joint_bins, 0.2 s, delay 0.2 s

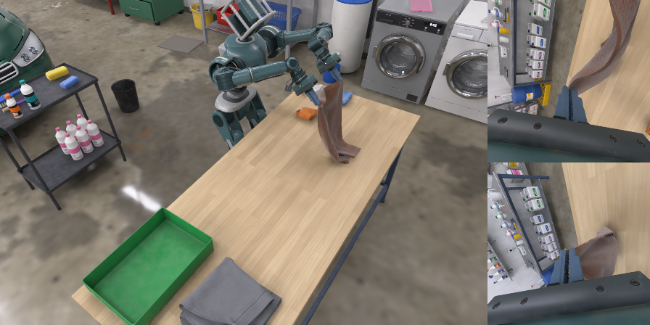R joints 126 44 -108 105 -104 68 -25, 570 -186 390, 71 0 -70, -70 0 -71, 4. L joints 105 22 -82 96 62 -88 -18, 569 45 390, 71 -1 -70, -70 0 -71, 3. Torso joints 413. Base. Camera 1149 -1467 1350, -45 56 -69, 80 59 -4

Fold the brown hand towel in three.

129 129 129 128 129 128 128 2 129 127 129 127 129 127 127 1 128 128 128 128
